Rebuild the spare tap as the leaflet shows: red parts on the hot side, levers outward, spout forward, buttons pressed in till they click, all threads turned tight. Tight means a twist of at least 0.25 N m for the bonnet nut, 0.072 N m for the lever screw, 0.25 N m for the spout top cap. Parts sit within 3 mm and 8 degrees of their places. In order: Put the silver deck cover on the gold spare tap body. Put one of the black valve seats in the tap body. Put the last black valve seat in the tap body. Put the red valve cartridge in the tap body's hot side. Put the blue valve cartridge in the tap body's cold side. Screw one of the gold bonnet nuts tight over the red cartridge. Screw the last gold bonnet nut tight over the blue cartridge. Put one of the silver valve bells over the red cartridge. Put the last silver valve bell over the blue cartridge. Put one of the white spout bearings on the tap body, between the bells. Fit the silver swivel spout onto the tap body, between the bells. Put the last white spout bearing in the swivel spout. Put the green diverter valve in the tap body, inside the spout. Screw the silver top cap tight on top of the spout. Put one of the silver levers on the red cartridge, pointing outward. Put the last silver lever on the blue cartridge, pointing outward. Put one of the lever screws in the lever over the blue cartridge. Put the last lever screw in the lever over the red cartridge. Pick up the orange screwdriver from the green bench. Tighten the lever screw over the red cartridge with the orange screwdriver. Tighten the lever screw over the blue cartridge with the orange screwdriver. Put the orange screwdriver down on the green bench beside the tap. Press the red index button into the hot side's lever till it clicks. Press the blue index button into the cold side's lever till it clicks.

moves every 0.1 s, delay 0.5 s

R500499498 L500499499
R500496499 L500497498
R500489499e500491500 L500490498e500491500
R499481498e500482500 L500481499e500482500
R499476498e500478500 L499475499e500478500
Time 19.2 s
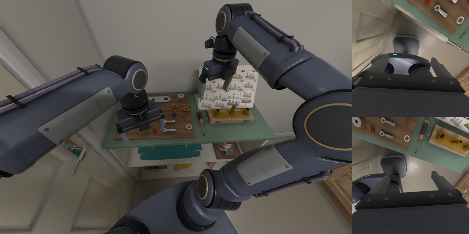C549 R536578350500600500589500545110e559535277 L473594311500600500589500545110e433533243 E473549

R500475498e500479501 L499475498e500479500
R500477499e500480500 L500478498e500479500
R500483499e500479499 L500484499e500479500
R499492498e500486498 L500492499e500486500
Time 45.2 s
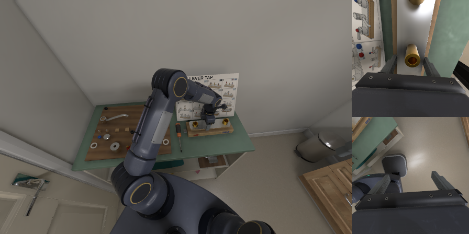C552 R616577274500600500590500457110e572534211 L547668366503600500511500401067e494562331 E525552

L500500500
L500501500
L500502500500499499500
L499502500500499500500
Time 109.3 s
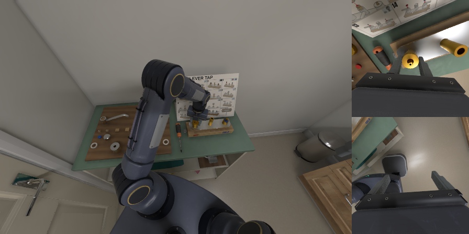C552 R616577274500600500590500457110e572534211 L530662364500600500590500457042e490550321 E525552

L499501499500553500500
L499501499501555500500
L499501499501555500500
L499501499500553500500
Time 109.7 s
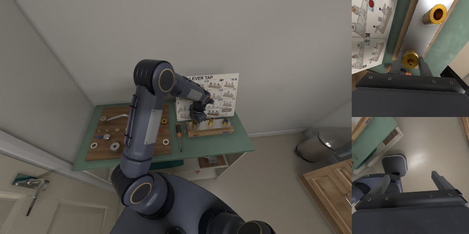C552 R616577274500600500590500457110e572534211 L530662364500600500532500405042e483552326 E525552

L499501499500553500500
L499501499500554500500
L499501499500554500500
L499501499500550500500
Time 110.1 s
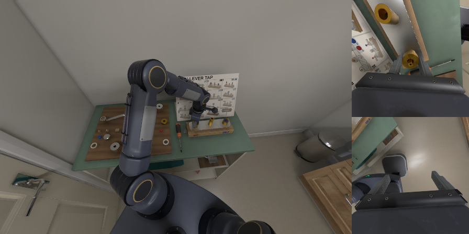C552 R616577274500600500590500457110e572534211 L530662364500600500463500407042e477555331 E525552

L499501499500531500500
hold
L499501499500502500500
hold
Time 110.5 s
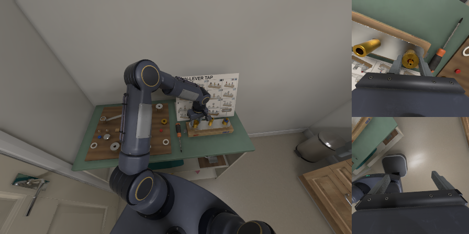C552 R616577274500600500590500457110e572534211 L530662364500600500404500471042e472558335 E525552

hold
L499499499500500500500
hold
hold
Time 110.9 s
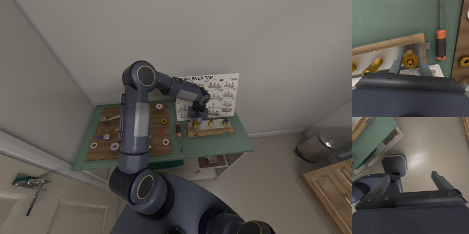C552 R616577274500600500590500457110e572534211 L530662364500600500402500519042e469560337 E525552

hold
L499499499500500500511
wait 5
L500500500500498500500
L500500500500481500500
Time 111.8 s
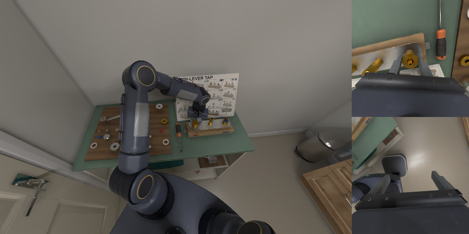C552 R616577274500600500590500457110e572534211 L530662364500600500402500520042e469560337 E525552

L499501499500459499500
L499500499500447499500
L499500499500445500500
L499499499500444500500
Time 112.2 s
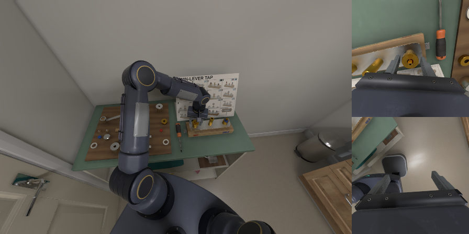C552 R616577274500600500590500457110e572534211 L530662364500600500402500519053e469560337 E525552

L499499499500444500500
L499499499500444500500
L499499499500445500500
L500499500500444500500
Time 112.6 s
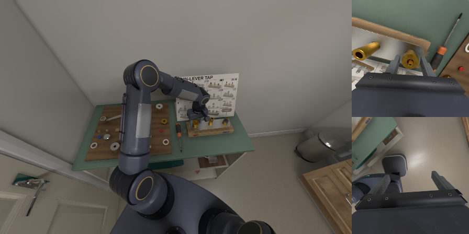C552 R616577274500600500590500457110e572534211 L530662364501600500408501460053e472558335 E525552

L499500499500444500500
L499500499500444500500
L499499499500443499500
L499499500500445499500
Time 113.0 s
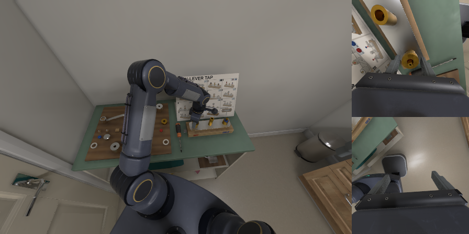C552 R616577274500600500590500457110e572534211 L530662364500600500468501405053e477554331 E525552

L499499499499444500500
L500500499499445500500
L499500499500445500500
L499499500500445500500
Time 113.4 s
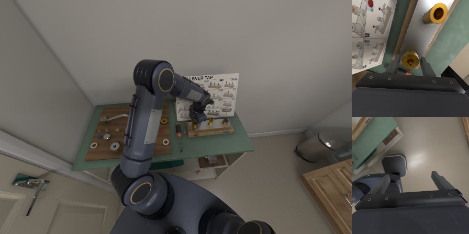C552 R616577274500600500590500457110e572534211 L530662364500600501550500413053e484552326 E525552

L499499500500444500500
L499500499500444500500
L499500499500444500500
L499499500500444500500
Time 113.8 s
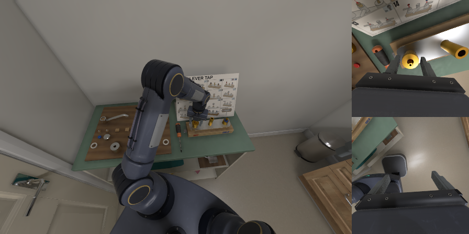C552 R616577274500600500590500457110e572534211 L530662364500600500598500479053e490551321 E525552

L499499500500445500500
L499499499501444500500
L499500499500445500500
L499499499500463499500
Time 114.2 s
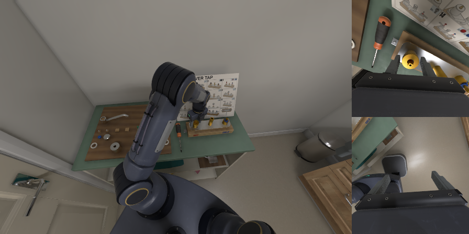C552 R616577274500600500590500457110e572534211 L530662364500600500587500549053e497550316 E525552

L499499500500485500500
hold
L499500499500500500460
L499500499500501500460
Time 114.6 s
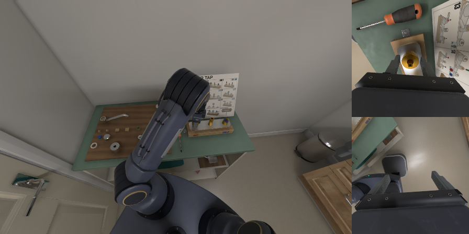C552 R616577274500600500590500457110e572534211 L530662364500600500521500598053e505552310 E525552

L499500499500501500460
hold
L499499500500500500460
L499499499500500500490
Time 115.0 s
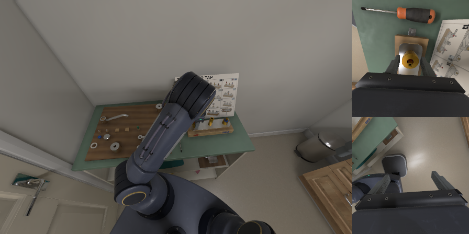C552 R616577274500600500590500457110e572534211 L530662364500600500488500599053e508553308 E525552

L499499499500501499490
L499499499500519500490
L499499499500541500500
L499500499500553500500
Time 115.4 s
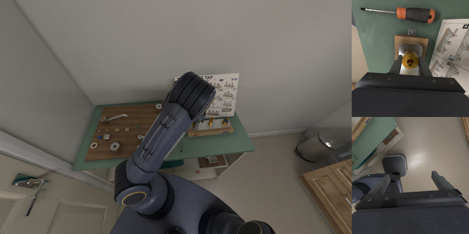C552 R616577274500600500590500457110e572534211 L530662364500600500489500599041e508553308 E525552

L499500499500556500500
L499500499500557500500
L499500499500555500500
L499500499500555499500
L499500499500555499500
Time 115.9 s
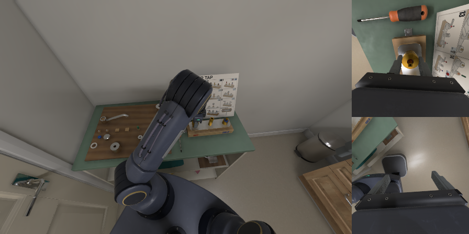C552 R616577274500600500590500457110e572534211 L530662364500600500518500598041e505552310 E525552

L499500500500555500500
L499500500500557500500
L499500500500557500500
L499499499500555500500
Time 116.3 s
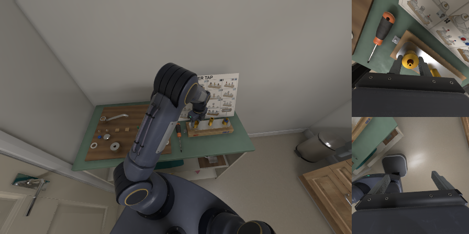C552 R616577274500600500590500457110e572534211 L530662364500600500585500553041e498550316 E525552

L499500499500557500500
L499500499500555500500
L499499499500557500500
L499499499500556500500
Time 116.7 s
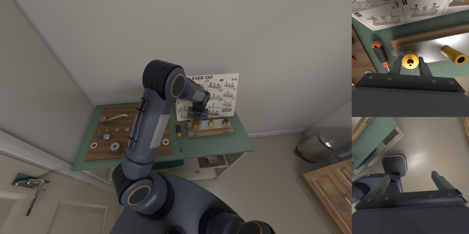C552 R616577274500600500590500457110e572534211 L530662364500600500598500482041e490551321 E525552

L499500499501557500500
L499500499501557500500
L499499499500555500500
L499499499500555500500
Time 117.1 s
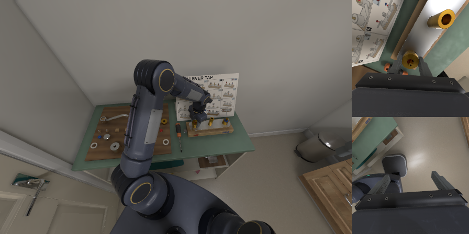C552 R616577274500600500590500457110e572534211 L530662364500600500544500410041e483552326 E525552

L499499499501556500500
L499499499501556500500
L499499499500556500500
L499499499500554500500
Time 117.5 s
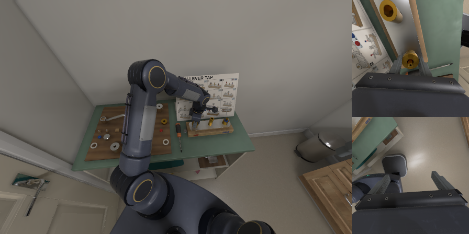C552 R616577274500600500590500457110e572534211 L530662364500600500462500407041e477555331 E525552

L499499499500538500500
hold
L499499499500503500500
hold
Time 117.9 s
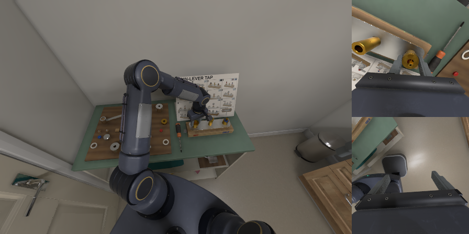C552 R616577274500600500590500457110e572534211 L530662364500600500410500456041e472558335 E525552

hold
L499499499500500500512
hold
hold
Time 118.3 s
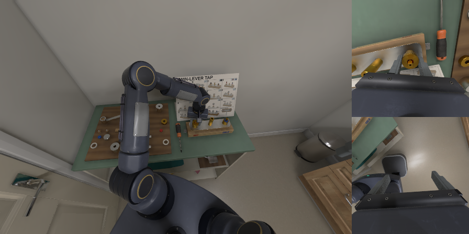C552 R616577274500600500590500457110e572534211 L530662364500600500402500519041e469561338 E525552

hold
L499500500500498500500
L499500500500481500500
L500499499500459499500
L500499499500447499500
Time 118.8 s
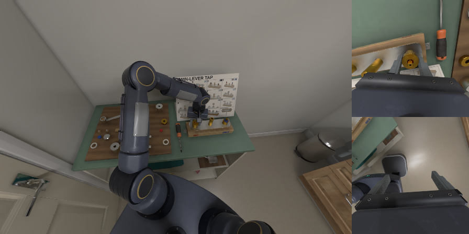C552 R616577274500600500590500457110e572534211 L530662364500600500402500519041e469561338 E525552

L499499499500444500500
L499499499500443500500
L499499499500444500500
L499500499500443500500e516492488
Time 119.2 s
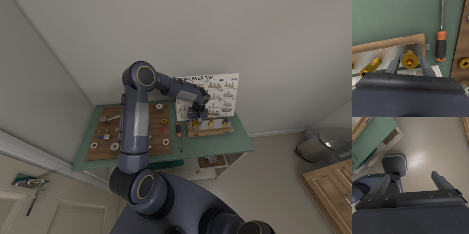C552 R616577274500600500590500457110e572534211 L529663364500600500400500508053e469561338 E525552

L500499500500444500500
L500499500500444499500
L499499499500444499500
L499499499500444500500
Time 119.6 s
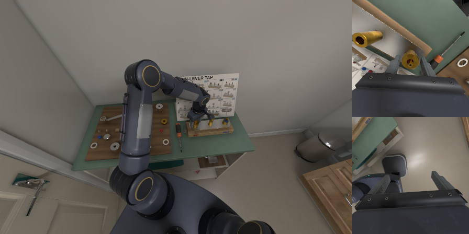C552 R616577274500600500590500457110e572534211 L530662364500600500425500434053e474557334 E525552

L499499499499444500500
L499500499499443500500
L499500499500445500500
L500499499500444500500
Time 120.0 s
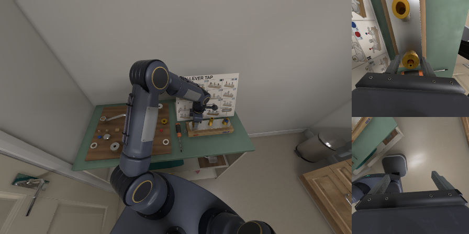C552 R616577274500600500590500457110e572534211 L530662364500600501499501400053e480553329 E525552

L499499499500445500500
L499500500500444500500
L499500500500444500500
L499499500500445500500
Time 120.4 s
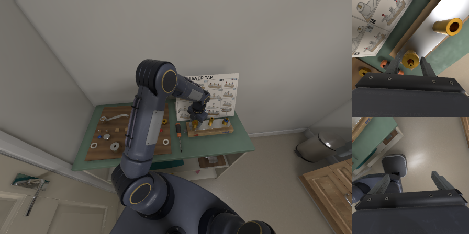C552 R616577274500600500590500457110e572534211 L529662364500600500574500433053e486551324 E525552

L499499499500444500500
L499499499500444499500
L499500499500444500500
L499499500500463500500
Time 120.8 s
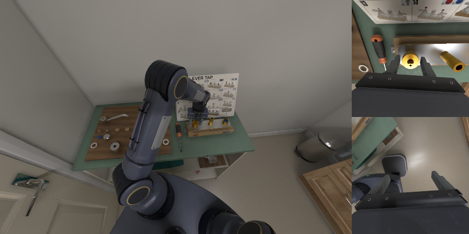C552 R616577274500600500590500457110e572534211 L530662364500600500599500511053e494550319 E525552

L499499500501485500500
hold
L499500499500500500460
L499500499500501500460
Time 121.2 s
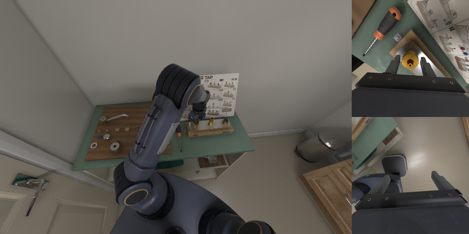C552 R616577274500600500590500457110e572534211 L530662364500600500559500581053e501551313 E525552

L499500499500501500460
L499499499500500500460
L499499499500501500490
L499499499500519500490
